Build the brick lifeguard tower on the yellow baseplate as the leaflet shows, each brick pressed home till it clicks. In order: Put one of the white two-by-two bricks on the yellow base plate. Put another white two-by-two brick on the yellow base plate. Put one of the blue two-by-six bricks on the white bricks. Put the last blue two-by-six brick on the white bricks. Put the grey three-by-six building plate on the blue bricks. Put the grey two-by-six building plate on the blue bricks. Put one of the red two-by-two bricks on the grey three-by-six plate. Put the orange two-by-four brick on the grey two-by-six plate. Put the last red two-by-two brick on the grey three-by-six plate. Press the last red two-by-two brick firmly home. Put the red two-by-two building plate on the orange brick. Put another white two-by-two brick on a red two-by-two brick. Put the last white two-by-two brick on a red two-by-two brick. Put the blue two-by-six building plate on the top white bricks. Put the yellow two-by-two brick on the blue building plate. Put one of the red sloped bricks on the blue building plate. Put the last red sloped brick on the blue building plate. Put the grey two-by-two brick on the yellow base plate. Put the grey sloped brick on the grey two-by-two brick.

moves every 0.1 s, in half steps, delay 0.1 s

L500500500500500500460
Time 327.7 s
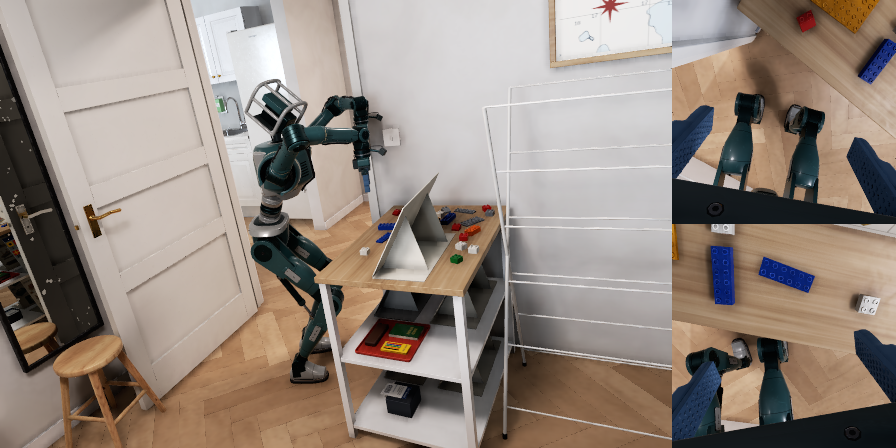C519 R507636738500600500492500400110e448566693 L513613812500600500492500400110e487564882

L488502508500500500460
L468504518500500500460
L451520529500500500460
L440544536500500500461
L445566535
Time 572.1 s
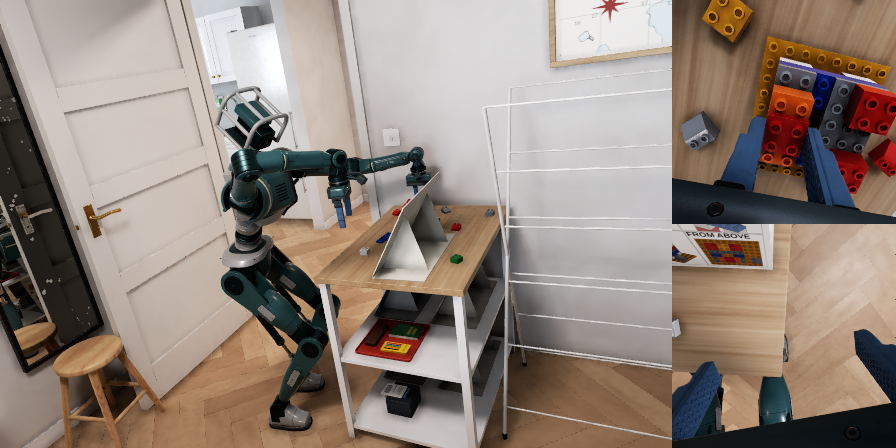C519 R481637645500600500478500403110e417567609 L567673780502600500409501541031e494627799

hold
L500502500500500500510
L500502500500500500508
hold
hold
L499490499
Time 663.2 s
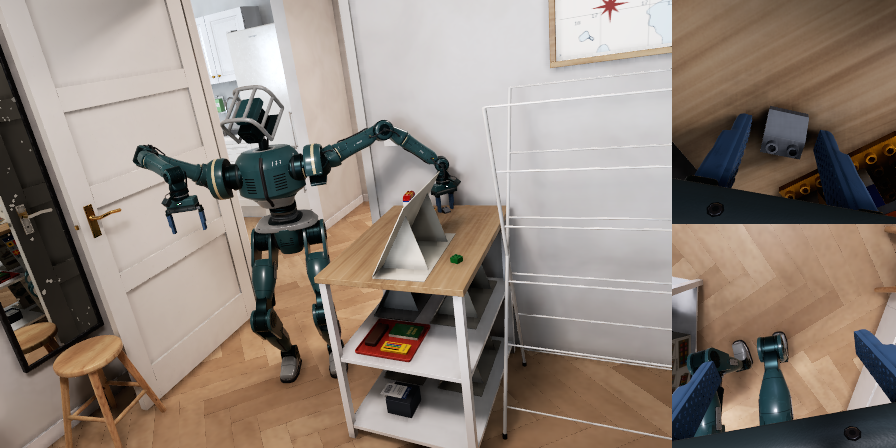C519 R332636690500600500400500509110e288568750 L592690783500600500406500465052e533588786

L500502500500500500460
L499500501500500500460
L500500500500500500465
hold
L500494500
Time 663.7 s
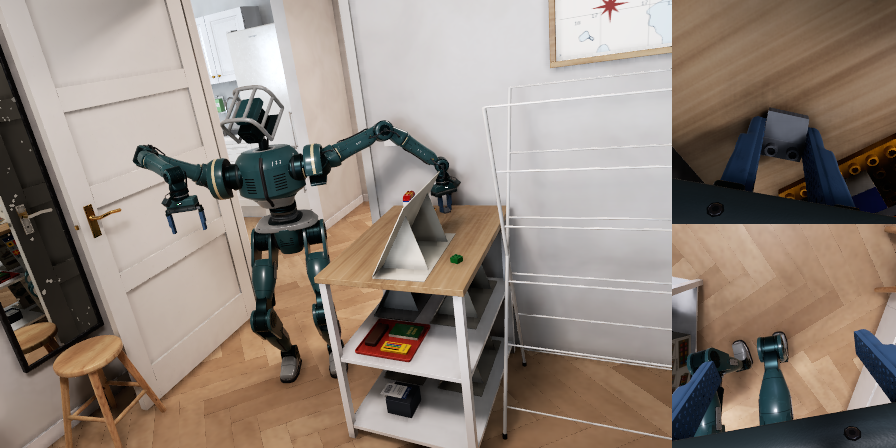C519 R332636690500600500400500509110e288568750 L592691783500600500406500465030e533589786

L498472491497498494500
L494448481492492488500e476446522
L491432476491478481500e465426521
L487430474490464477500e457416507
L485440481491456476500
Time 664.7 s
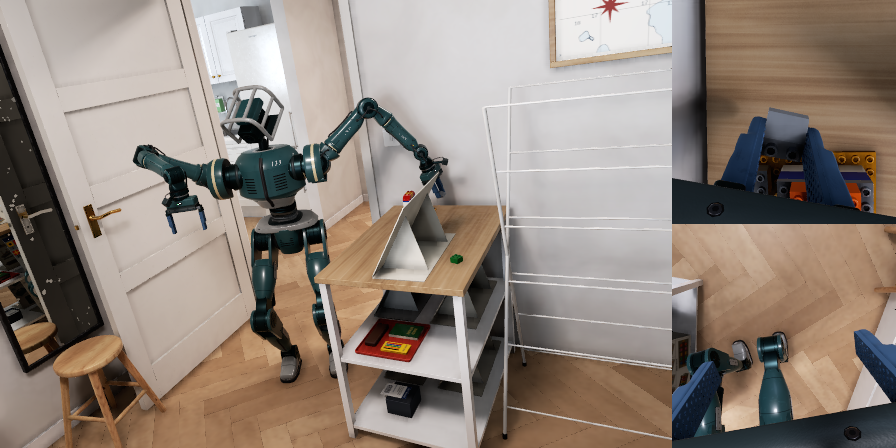C519 R332636690500600500400500509110e288568750 L588669779534594500441521422030e520560780

L491484517497450476500e488484424
L492484518495450474500e490490433
L492484518495452474500
L492486518495452474500
L494488517493452474500e493500469
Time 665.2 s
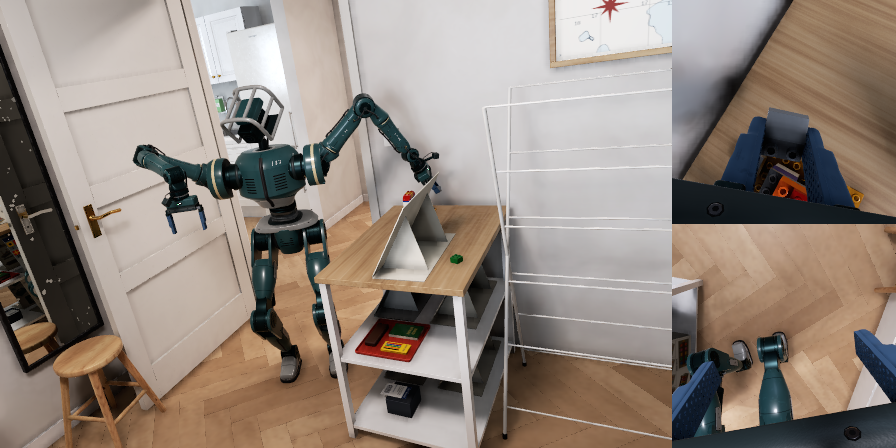C519 R332636690500600500400500509110e288567750 L585664783551584517490526404030e516556761

L495488518491452473500e495500486
L495488518491454473500e499498499
L495490518488452473500e501498507
L495492518486452473500e505500514
L494496517484454474500e507500531
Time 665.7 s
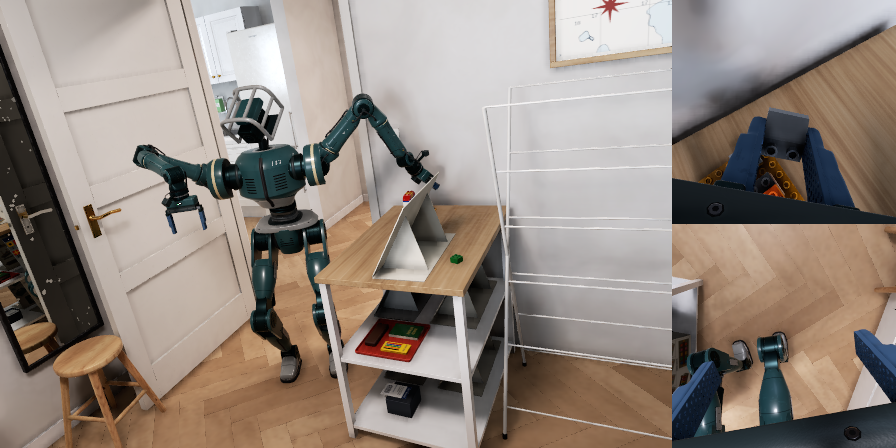C519 R332636690500600500400500509110e288568750 L584660788559573536539514409030e515556757

L495498515483454475500e506502536
L496504517477454478500e506504527
L495512515469458485500
L492520515465462491500
L491532514462468505500
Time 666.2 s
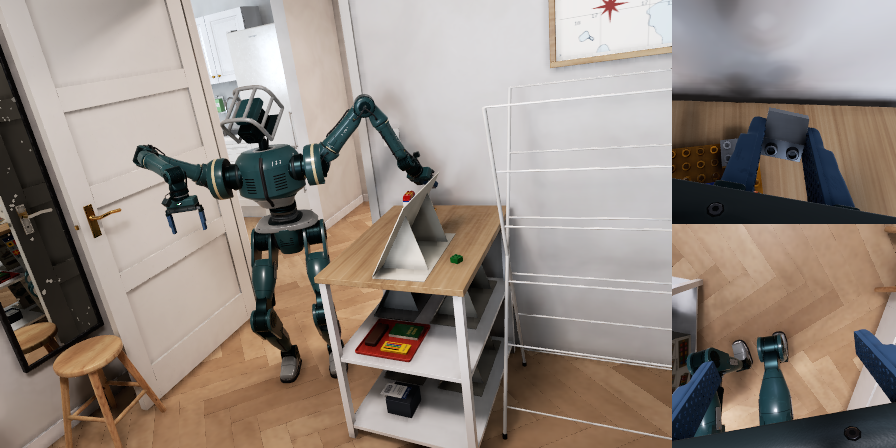C519 R332636690500600501400500509110e288568750 L582661793554570546574485435030e517556765

L491540511457474515500e507508546
L493538507460484521500
L490538507465492527500e501520619
L486540505466498531500e497538630
L483546505466502537500e498558622
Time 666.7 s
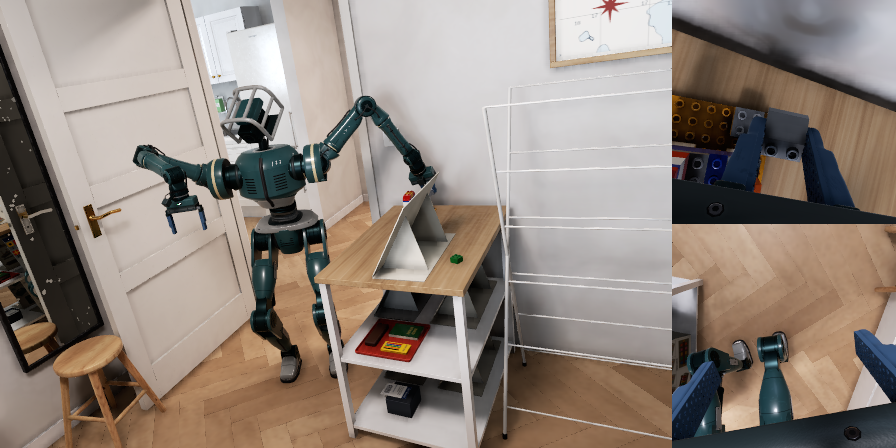C519 R332636690500600501400500509110e288568750 L580671796534590527589479459030e518560784

L480546505464504541500e500574609
L481540503469506540500e504578586
L484530501479506530500
L493516498489504515500
hold
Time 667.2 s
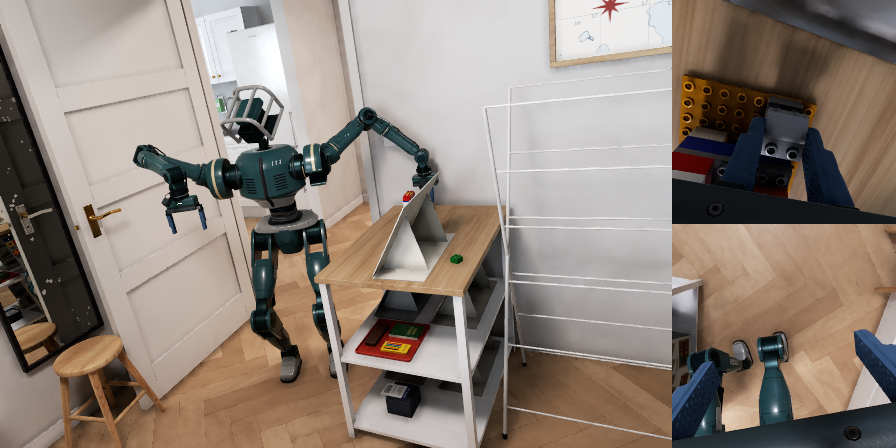C519 R332636690500600500400500509110e288568750 L576681797501600499591499460030e519577809

hold
hold
L500502500501500499500
L500504503
L500506503
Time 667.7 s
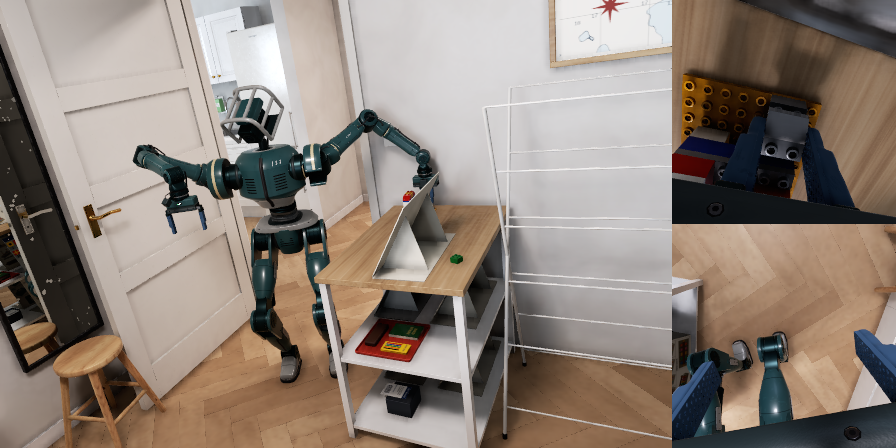C519 R332636690500600500400500509110e288568750 L575682797500600498591500459030e519579810

hold
L501504499
L501502501
L500500500
L497500500
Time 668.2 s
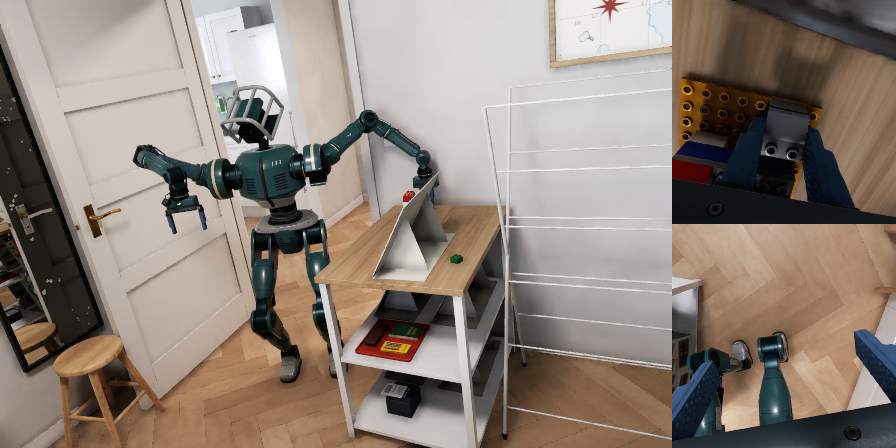C519 R332636690500600500400500509110e288568750 L576683797500600499591500459030e520579810

L497500497
L500500497
L503500497
L503502500
hold
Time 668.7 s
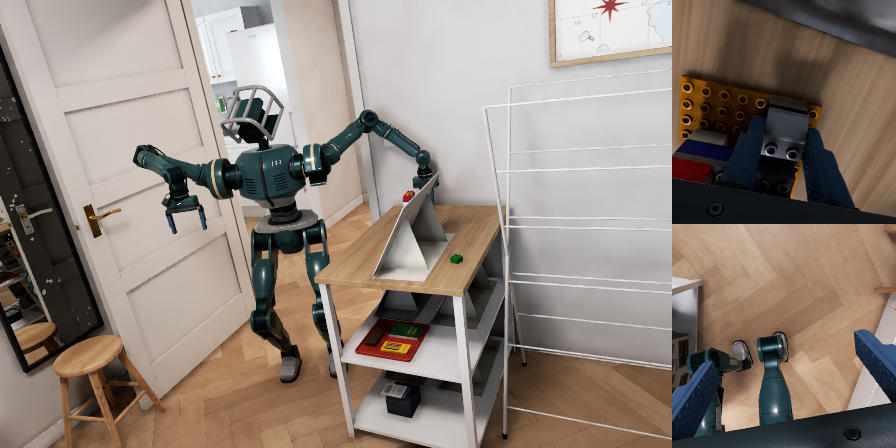C519 R332636690500600500400500509110e288568750 L576683797500600499591500459030e520579810

L499506501
L499512501
L499516501
L500522500
L500520500
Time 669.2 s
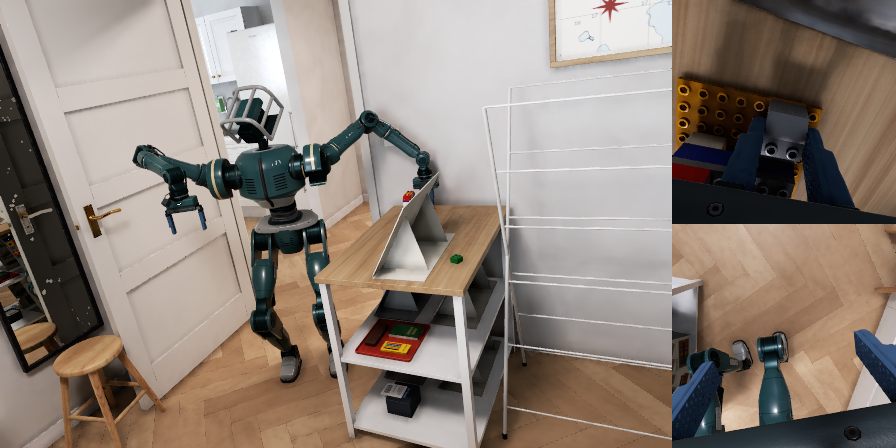C519 R332637690500600500400500509110e288568750 L576684797500600498591499459030e520580810

L500522500
L499520501
L499512501
L499502501
L499500501
hold
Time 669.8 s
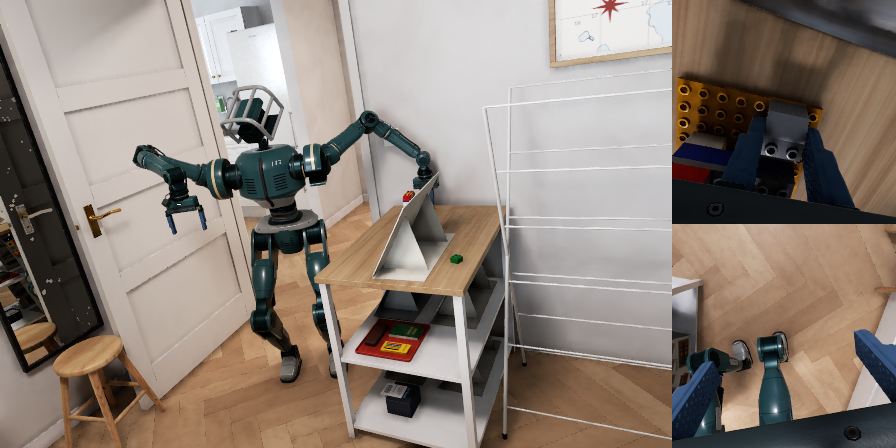C519 R332637690500600501400500509110e288568750 L576684797500600498591500459030e520580810

L500500500
L500500500501500499500
hold
hold
L500500500500500500510
